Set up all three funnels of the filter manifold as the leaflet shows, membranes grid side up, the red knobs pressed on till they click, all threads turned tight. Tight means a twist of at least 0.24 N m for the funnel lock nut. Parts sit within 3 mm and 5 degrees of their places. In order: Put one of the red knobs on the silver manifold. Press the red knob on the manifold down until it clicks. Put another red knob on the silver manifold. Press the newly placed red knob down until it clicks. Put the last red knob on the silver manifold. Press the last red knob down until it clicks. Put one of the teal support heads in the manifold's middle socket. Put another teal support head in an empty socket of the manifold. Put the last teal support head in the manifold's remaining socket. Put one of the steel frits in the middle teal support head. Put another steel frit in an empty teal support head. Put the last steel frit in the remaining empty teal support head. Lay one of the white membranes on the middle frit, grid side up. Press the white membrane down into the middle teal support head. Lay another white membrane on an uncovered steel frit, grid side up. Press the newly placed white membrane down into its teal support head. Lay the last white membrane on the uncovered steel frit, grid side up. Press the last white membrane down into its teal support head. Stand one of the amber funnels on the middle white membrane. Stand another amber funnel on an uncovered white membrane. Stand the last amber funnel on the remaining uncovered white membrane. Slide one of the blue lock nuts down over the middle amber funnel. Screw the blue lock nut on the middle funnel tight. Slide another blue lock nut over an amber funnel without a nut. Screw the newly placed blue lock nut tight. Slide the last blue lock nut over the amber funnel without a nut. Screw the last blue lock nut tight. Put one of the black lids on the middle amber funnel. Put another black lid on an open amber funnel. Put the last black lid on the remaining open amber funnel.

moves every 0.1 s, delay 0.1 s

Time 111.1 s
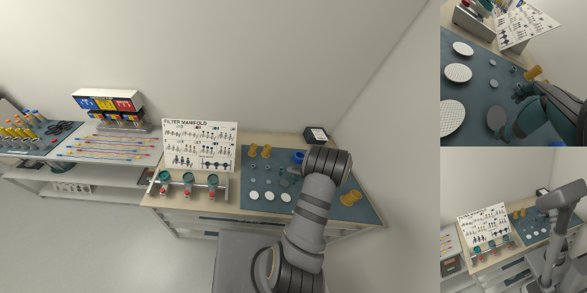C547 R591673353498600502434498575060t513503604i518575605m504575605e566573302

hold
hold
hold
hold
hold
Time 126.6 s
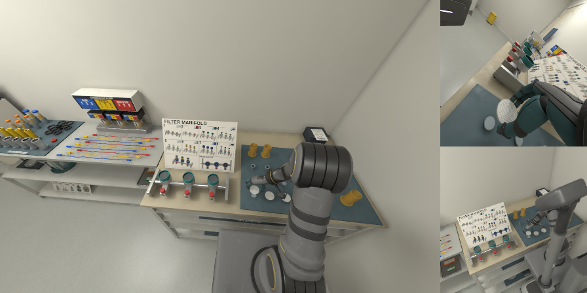C547 R541663336498600501405498532042t512510605i518565605m503565605e547555285

R440467509500489500500
R433478510500488500500t501504500
R430486511500488501500
R429490511500488501500
R429492511500488501500e478507511
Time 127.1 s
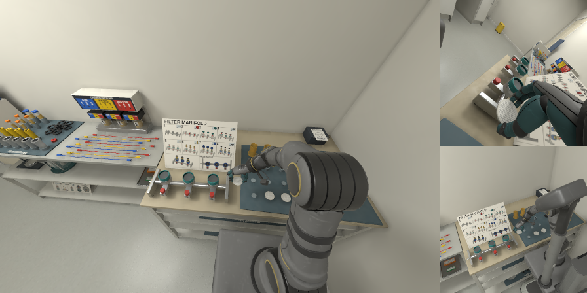C547 R516652340498600500401498517042t513510605i518565605m503565605e541553281

R428492511500488501500
R428492511500488501500
R429492511500488501500
R429492510501488500500
R430494510501488500500
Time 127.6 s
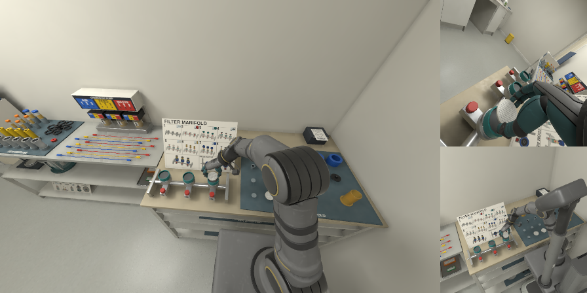C547 R487649344498600499400498500042t513510605i518565605m503565605e531558287

R432496510501489501500
R445502508500491501500
R461507506500494501500
R478507503
hold
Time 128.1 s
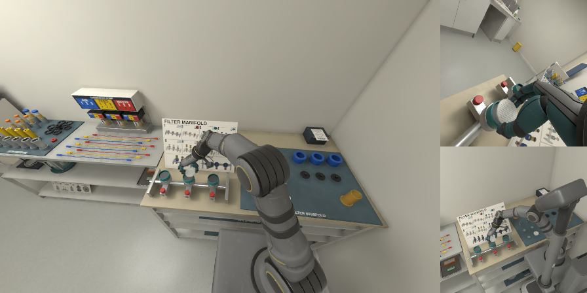C547 R463649347498600499401498486042t513510605i518565605m503565605e522566294

R498501501
hold
hold
hold
hold
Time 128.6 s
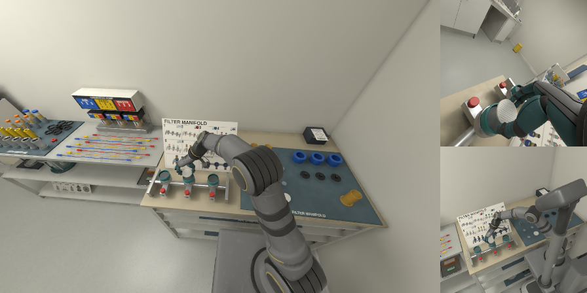C547 R461650348498600500401498486042t513510605i518565605m503565605e522566294

hold
R501500500500499500500
hold
hold
hold
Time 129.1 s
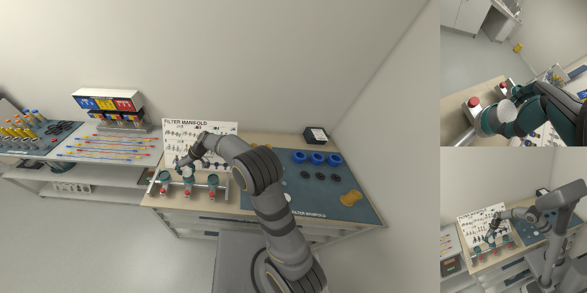C547 R462650348498600500401498485042t513510605i518565605m503565605e521566294

hold
hold
R502499500
hold
hold
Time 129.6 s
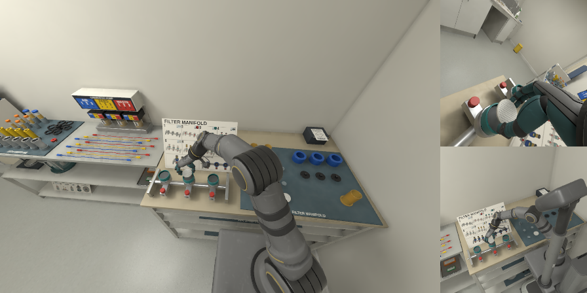C547 R462650348498600500401498485042t513510605i518565605m503565605e522566294

R501505500502500500500
R501512500503500500500
R501516500503500500500e496503500
R501515500
R501510500
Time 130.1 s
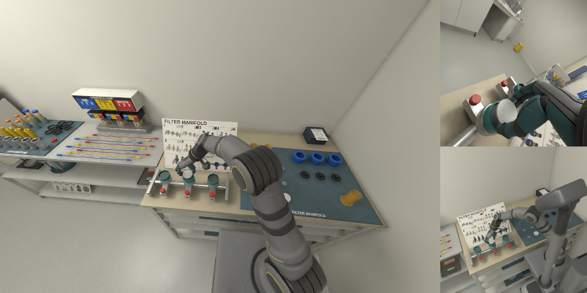C547 R462653348498600502401498485042t513510605i518565605m503565605e521567295

hold
hold
hold
hold
Rt501502500i500499500
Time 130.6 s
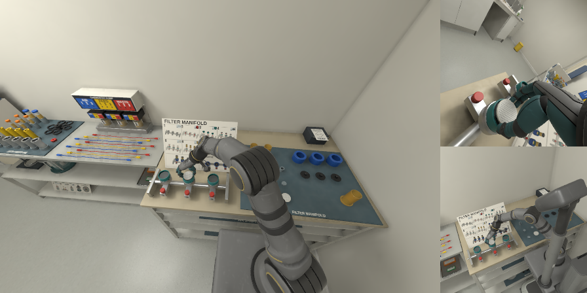C547 R462655348498600503401498485042t513510605i518565605m503565605e520568295

Rt500499500i500499500
Ri500501500m500501500
Rt500498500i500502500m500502500
Rt500498500i500503500m500503500
Rt500497500i500503500m500504500
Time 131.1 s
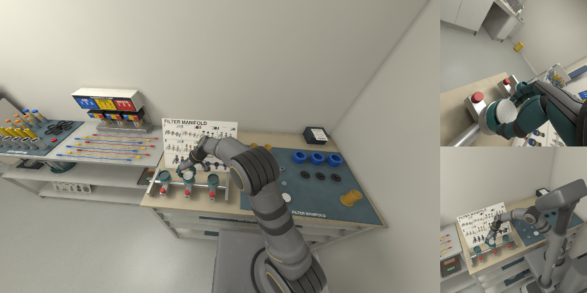C547 R462655348498600503401498485046t513508605i518567605m503566605e520568295

Rt500496500i500506500m500507500
Rt500498500
hold
hold
hold
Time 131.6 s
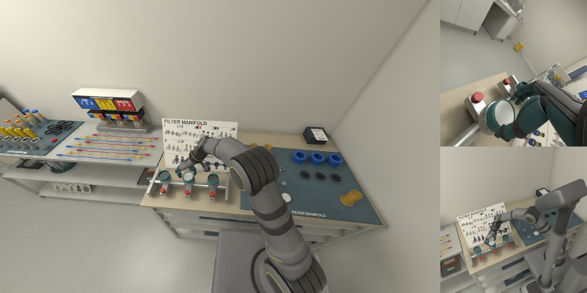C547 R462655348498600503401498485055t513505605i518573605m503573605e520568295

R501499500
R497497499
R491495498
R483495497499500499500
R476496496498500498500
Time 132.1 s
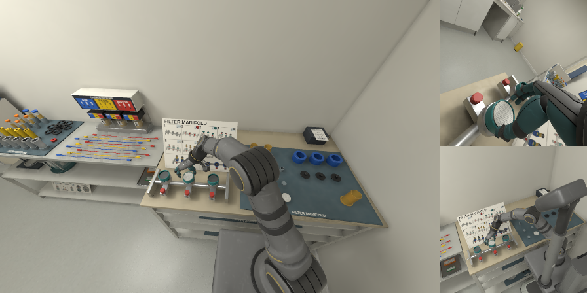C547 R460654347498600503401498485056t513505605i518573605m503573605e519568295

R476500496
R482505497498500499500
R491509498
R497512499
R500513500
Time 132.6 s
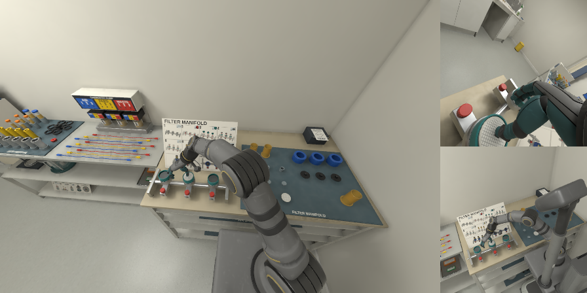C547 R452656346500600500401500485056t513505605i518573605m503573605e515571296

R501516500
R501515501
R502512500
R502512500t500503500
hold
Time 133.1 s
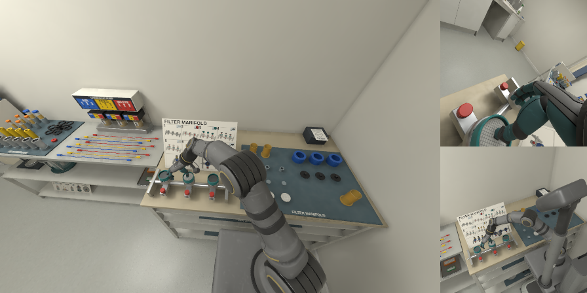C547 R452658346501600501401501485058t512503604i518573605m503573605e514572297

Rt501504501
Rt501504501
R502510501t501503501i500502500m500502500
R503505501
R503498501m500502500
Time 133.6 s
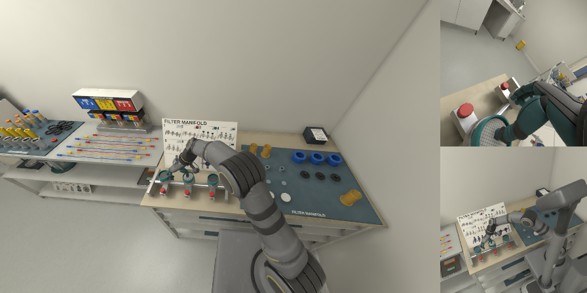C547 R452658346502600501401502485059t512503604i518574605m503574605e514572296

R504489500
R507479500499501503500
R522471498500504502500t500499500
R541471496500506502500t500498500
R557479494500508501500e529468478
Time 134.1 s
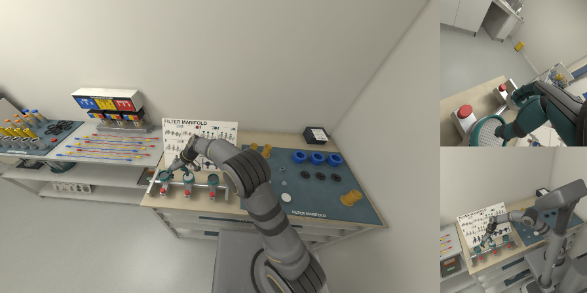C547 R456651345500600500401500487058t513505605i518575605m503576605e520566293

R566487493500509501500e530471478
R569495493500510500500t500499500e528476478
R571498493499511500500
R571500493499511500500
R570500493499511500500
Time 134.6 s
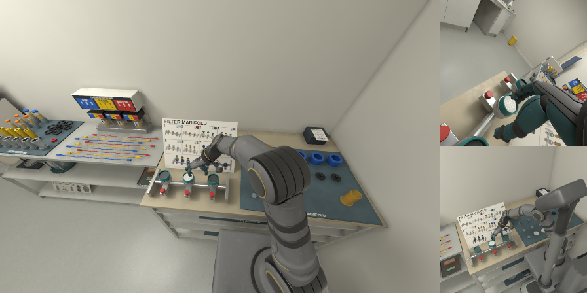C547 R482647343499600500400499501059t513503605i518575605m503576605e532556284

R570501493500510500500
R570501493500510500500
R570501493500510500500
R570501493499510500500
R570501493499510500500
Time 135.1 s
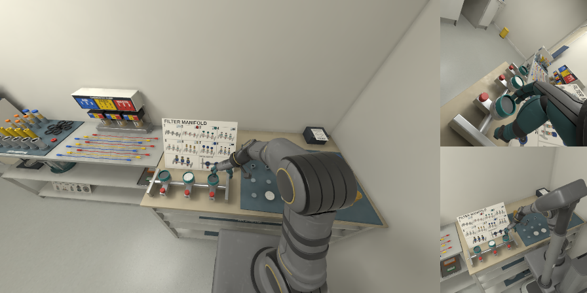C547 R513647340498600501401498517059t513503605i518575605m503576605e541552278

R570502493499510500500
R569504492500510500500
R569506492500511500500
R568510493500511500500
R567515493499510500500
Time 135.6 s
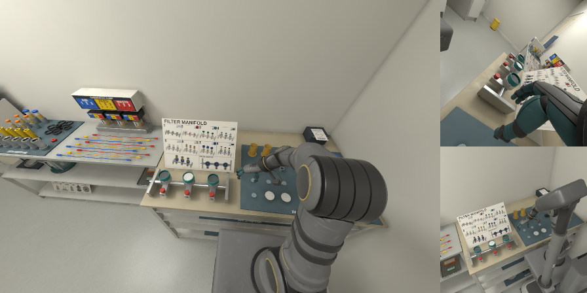C547 R538649337497600501405497530059t513503605i518575605m503576605e547551277

R565524494499509499500e513511525
R560532494500509499500e515516532
R549543495500507499500
R537549496500506500500
R522547498
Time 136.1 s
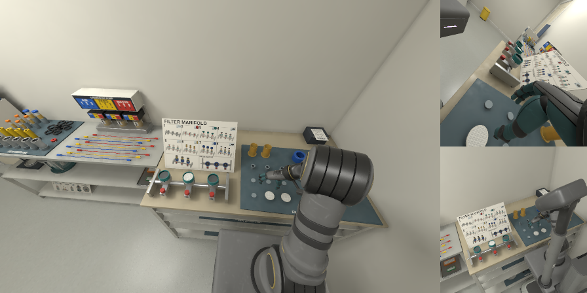C547 R564663335498600501409498542059t513503605i518575605m503576605e553558290

R511539499
R504524500
R501512500
hold
hold
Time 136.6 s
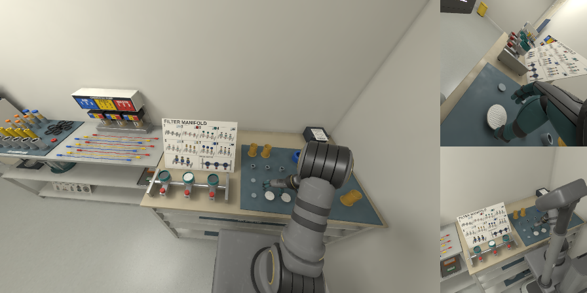C547 R567673334497600501410497544059t513503605i518575605m503576605e557564297

R500500500
hold
hold
hold
hold
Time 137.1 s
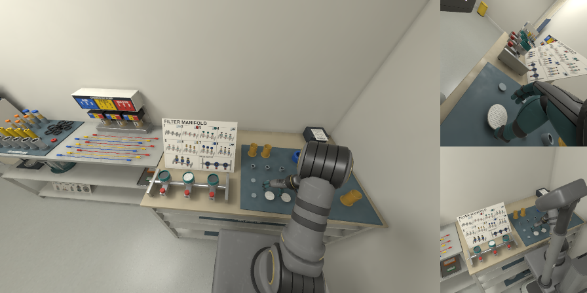C547 R567673334498600501410498544059t513503605i518575605m503576605e557564297

hold
hold
R500500500
hold
hold
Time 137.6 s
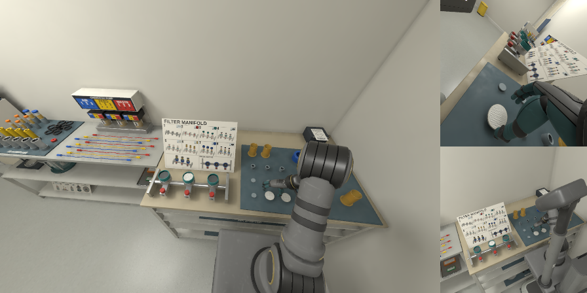C547 R567673334498600501410498544059t513503605i518575605m503576605e557564297

R499509501
R499518501
R499524501500500499500
R500524500
R500517500
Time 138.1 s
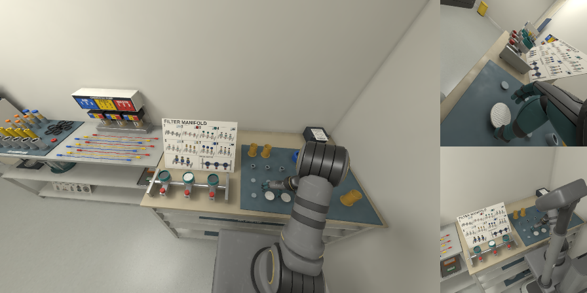C547 R566679335498600501410498543059t513503605i518575605m503576605e558568300

hold
hold
hold
hold
Rt500504500i500494500m500494500
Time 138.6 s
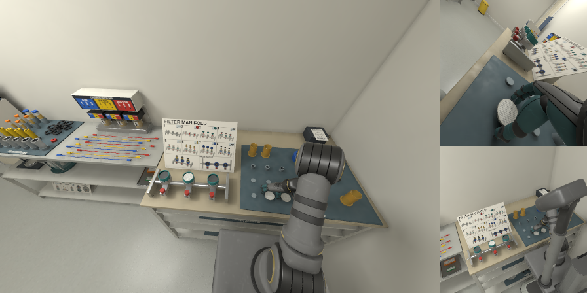C547 R566682335498600501410498544059t513503605i518575605m503576605e559569301

Rt500510500i500490500m500489500
Rt500502500i500498500m500499500
Rt500503500i500499500m500500499
Rt500502500i500496500m500496500
Rm500495500
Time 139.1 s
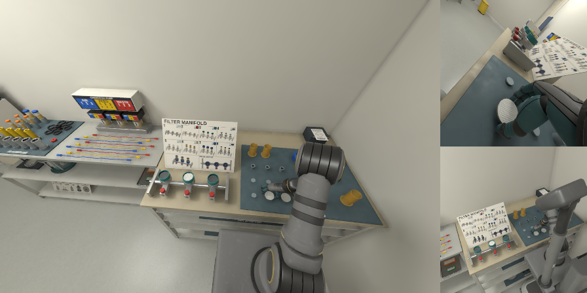C547 R566682335498600501410498544048t513509605i518569605m503570605e559569301

Rt500504500m500496501
Rt500502500i500499500m500501500
Rt500503500i500499500m500501500
Rt500504499i500497499m500499499
R500494500
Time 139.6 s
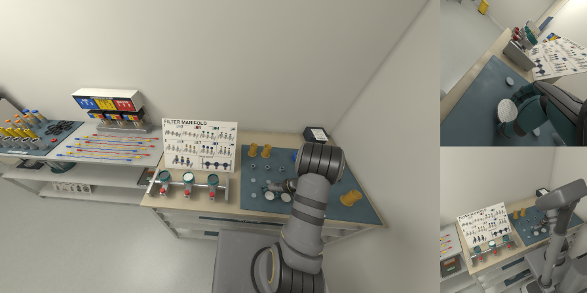C547 R566682335498600501410498544043t513511605i518566606m503567605e559569301

R499484500
R493471501500499500500
R481459503500498500500i499497500
R467455505500496500500
R453458507500495501500
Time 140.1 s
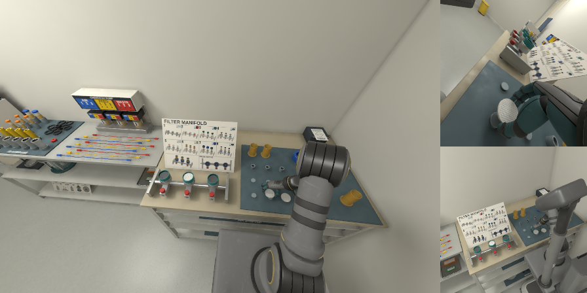C547 R563673335499600501409498542042t513511604i518566605m503565605e554561294

R444466508500493501500e474479473
R439473509500493501500
R436478510500492500500
R435480510500492500500
R435480510500492500500
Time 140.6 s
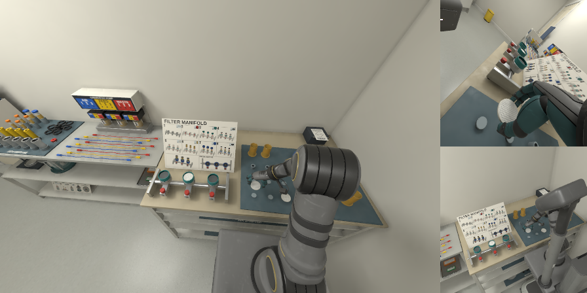C547 R540660339499600501406498534042t513511604i517566605m503565605e545554284

R435480510500492501500
R435481510500493501500
R435481510500493501500
R435482509500493501500
R436483509500492500500
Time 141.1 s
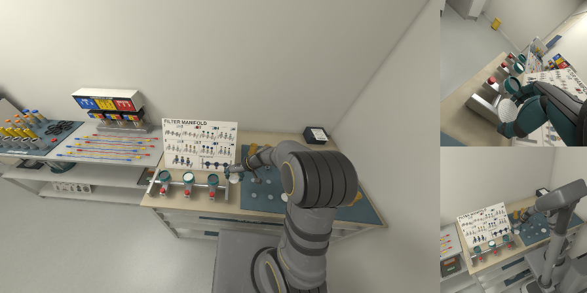C547 R510651343498600500403498522042t513511604i517566605m503565605e539553281

R443489508500493500500
R456497507500495501500
R472503505500497501500
R486504503
R495502501
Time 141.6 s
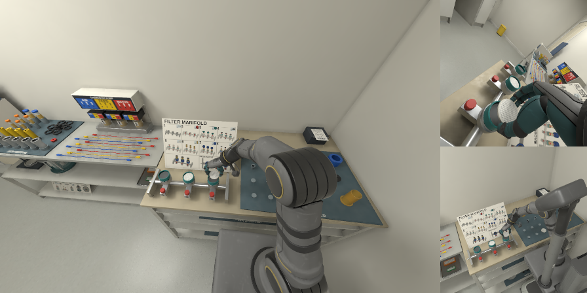C547 R493650345498600500401498515042t513511604i517566605m503565605e534555284

hold
hold
hold
hold
hold
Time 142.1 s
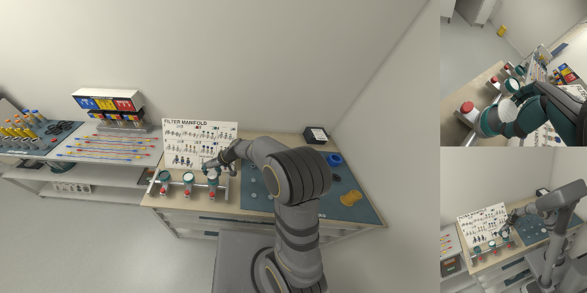C547 R492650345498600500401498515042t513511604i517566605m503565605e534555284

hold
hold
R502506500
R503512500
R504516500e495505508
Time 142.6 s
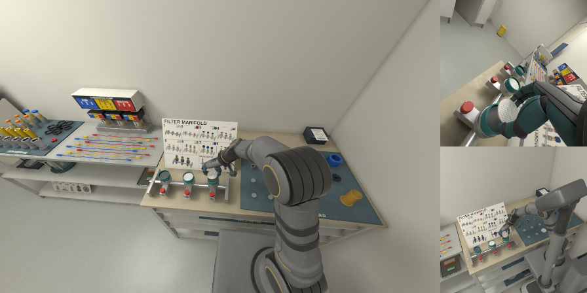C547 R493651345498600500401498515042t513511604i517566605m503565605e534556285

R503515500
R502510500
R501505500
hold
hold
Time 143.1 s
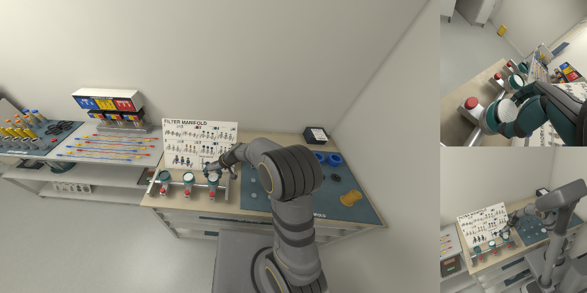C547 R493656345498600500401498515042t513511604i517566605m503565605e533557287

hold
Rt500501500i500498500
Rt499500500i500499500
Rt500499500i500501500m500501500
Rt500498500i500502500m500502500
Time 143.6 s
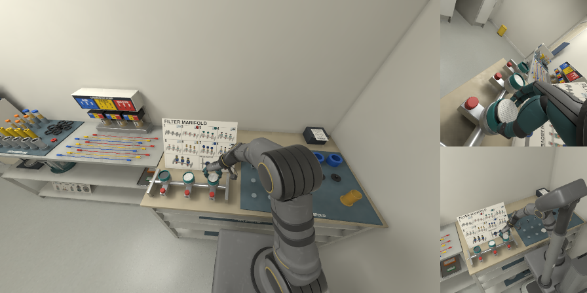C547 R493656345498600500401498515044t512510604i518567605m503566605e533557287

Rt500498500i500503500m500503500
Rt500497500i500503500m500504500
Rt500496500i500505500m500506500
hold
Ri500503500
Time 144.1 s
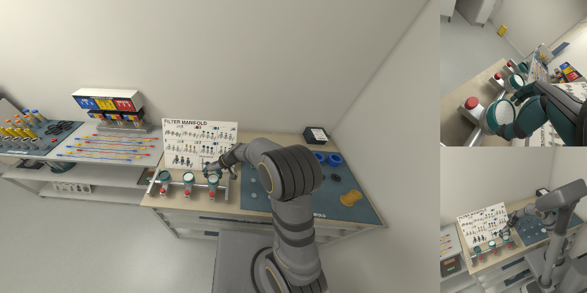C547 R493656345498600500401498515054t512506604i518572605m503572605e533557287

hold
hold
R501499500
R497497500
R490495501
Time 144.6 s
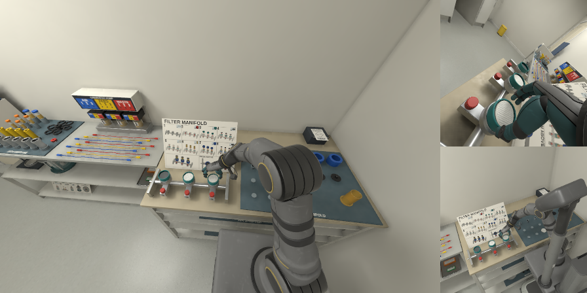C547 R493656345498600500401498515055t512505604i518573605m503573605e533557287

R482495502500500499500
R475496503
R475500503500500498500
R481505503
R490509502
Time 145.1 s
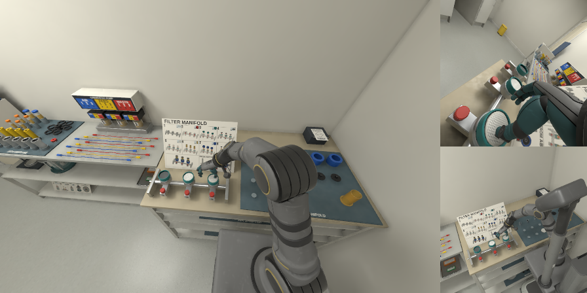C547 R484655346500600500401500515055t512505604i518573605m503573605e530558288

R497512501
R500512500
R501515500
R501517500
Rt501502501
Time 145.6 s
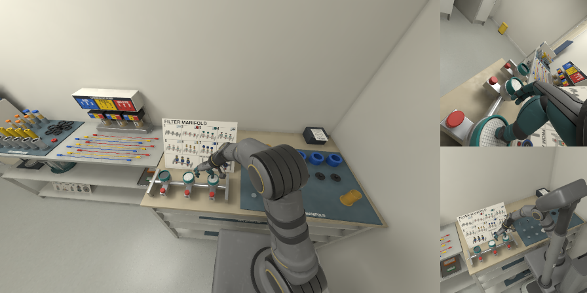C547 R483658347501600500401501516057t512503604i518573605m503573605e528560290

hold
hold
Rt501504501
hold
R503511500t501502501i500502500m500503500
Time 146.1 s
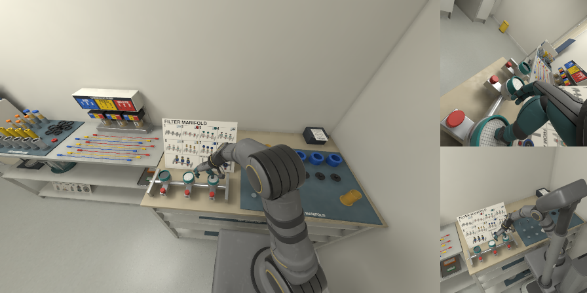C546 R483658347503600500401503516058t512503604i518573605m503573605e528560290

R503506500
R503499500
R504489500t501502501
R508480499
R524474497500503503500t501500500
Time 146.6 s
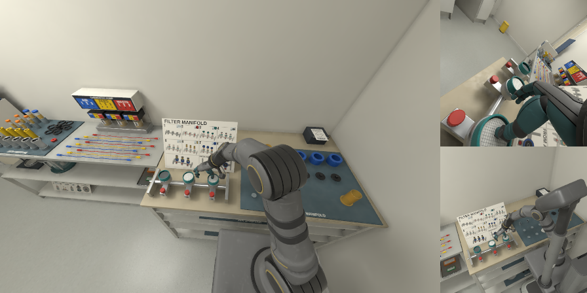C547 R484656346502600500401502515058t513505605i518575605m503576605e529558288

R544476494500506502500t500498499
R561486492500508501500
R570496491500509501500
R572504490500510501500
R573508490500510500500
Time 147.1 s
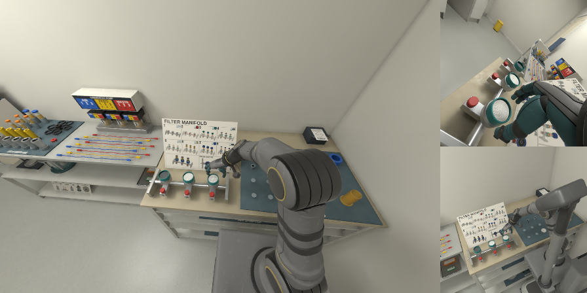C547 R503650344499600500403499524060t513503604i518575605m503576605e538553280

R572509490500510500500
R572510490500510500500
R572510490500510500500e513500501
R572509490500510500500e512502505
R572509490499510500500e513504508
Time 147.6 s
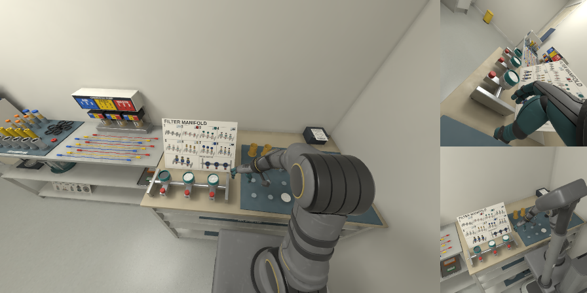C547 R532654340498600501407498538060t513503604i518575605m503576605e545552279

R572510490499510500500e515506512
R572511490499510500500
R572511491500510500500
R572514491500509500500
R570518491500509500500
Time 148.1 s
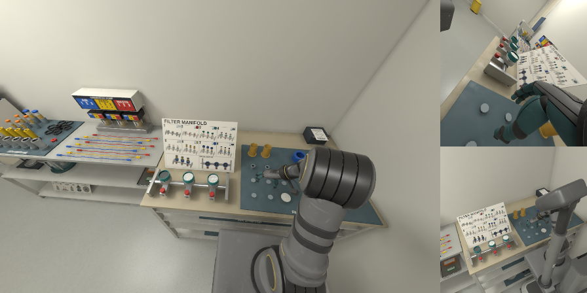C547 R561658336498600501414498551060t513503604i518575605m503576605e552555285

R566526491500509500500
R559532492500508499500
R543535494500506499500
R525532496
R511522498
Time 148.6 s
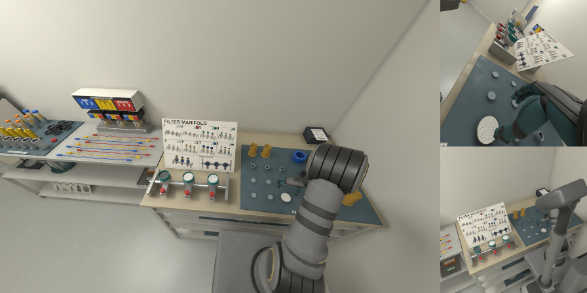C547 R586670332498600501420498560060t513503604i518575605m503576605e563566296

hold
R501504500
hold
hold
hold
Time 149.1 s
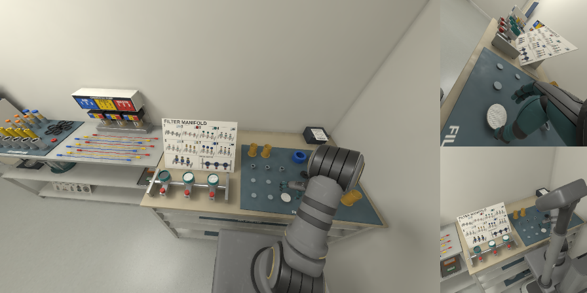C547 R587673332498600501420498560060t513503604i518575605m503576605e565567297

hold
hold
hold
R500509500
R500517500e504512510
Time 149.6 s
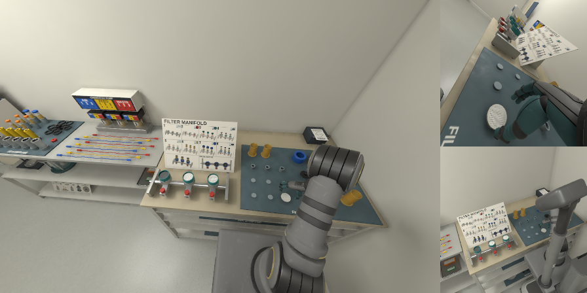C547 R587674332499600501420498560060t513503604i518575605m503576605e565567297

R500524500
R500524500
R500518500
hold
R500503500
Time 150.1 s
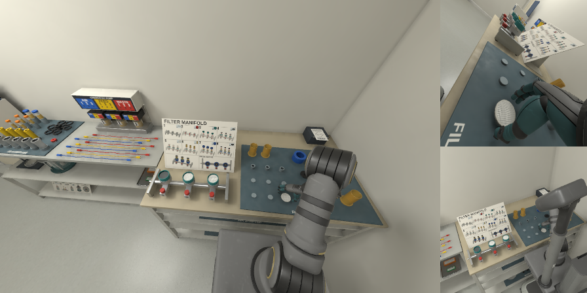C547 R587682332498600501420498560060t513503604i518575605m503576605e567573301

hold
hold
Rt499507500i500494500m500494500
Ri500489500m500489500
Ri500495500m500493500
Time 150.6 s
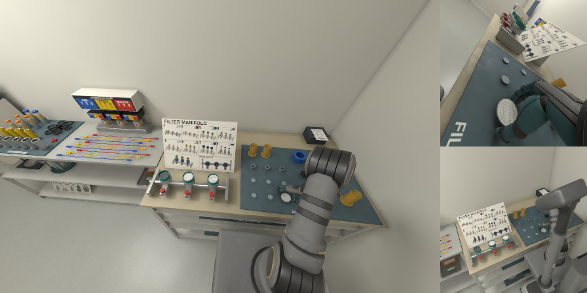C547 R587682332498600501420498560050t513508604i518570605m503570605e567573301

Rt500505500i500495500m500495500
Rt500505500
Rt500503500m500499500
R500494500m500501500
R499483500t501503500i500497500m500499500
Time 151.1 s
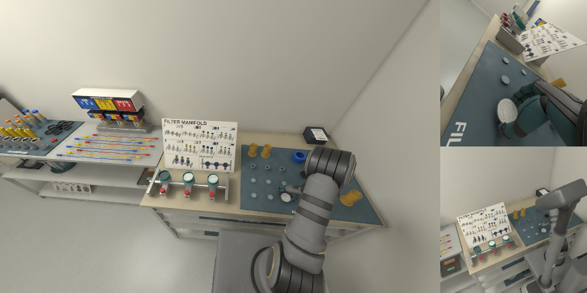C547 R587682332499600501420498560043t512510604i518567605m503566605e567573301

R494468501m500499500
R486453502500499501500
R474447503500498501500
R460448505500496501500
R449456506500495500500
